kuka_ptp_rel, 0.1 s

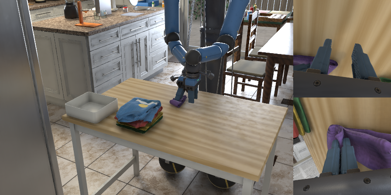R joints -44 -5 86 -46 -51 -22, 476 -9 802, 77 -4 -64, -64 4 -77, 7. L joints -13 23 74 1 -101 -77, 546 104 857, -7 0 -100, 100 -1 -7, 39. Torso joints 734. Base. Camera 1888 572 1505, -80 -44 -41, -47 88 -3

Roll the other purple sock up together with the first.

R: PTP_REL {A1 -0.05, A2 0.00, A3 0.01, A4 -0.03, A5 -0.04, A6 0.04}
R: GRIP(7.4)
L: PTP_REL {A1 -0.98, A2 0.34, A3 -0.75, A4 -0.08, A5 0.14, A6 0.15}
L: GRIP(42.6)
